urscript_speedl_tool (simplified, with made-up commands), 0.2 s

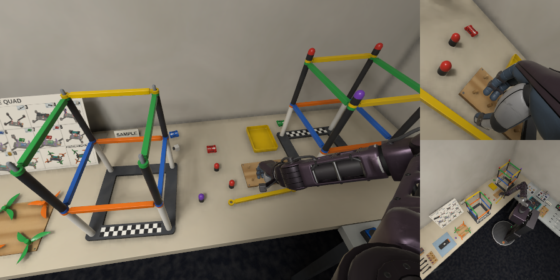R 178 613 379, 0 100 0, -22 0 98, 28, tips 12 19 104, 18 59 106, 4 60 105, -11 60 102, -23 61 92. Base. Head -23 47. Camera 1480, 0 73 68, 100 0 0

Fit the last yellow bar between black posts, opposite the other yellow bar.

speedl(in_tool([-0.027, -0.016, 0.133, 0.00, 0.00, 0.00]), a=5)
rq_move(165)
set_thumb([0.000, 0.000, 0.000])
set_index([0.000, 0.000, 0.000])
set_middle([0.000, 0.000, 0.000])
set_ring([0.000, 0.000, 0.000])
set_little([0.000, 0.000, 0.000])
set_base([0.000, 0.000, 0.00])
set_head([0.00, 0.00])
